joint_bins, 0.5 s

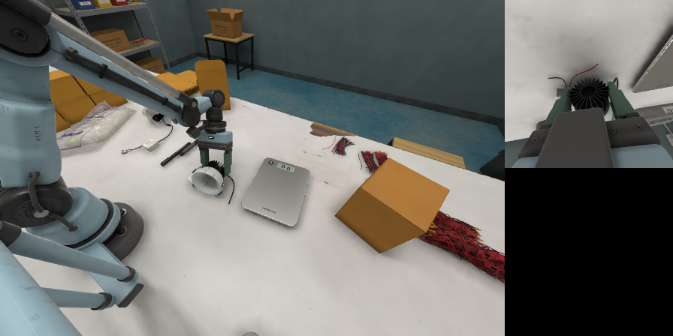R joints 10 34 139 -17 112 -28, 309 -113 41, -42 -20 -89, 27 -96 9, 68. Camera 66 -400 463, 55 34 -76, 52 -85 0

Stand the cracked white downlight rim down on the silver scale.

129 88 104 123 100 166 158
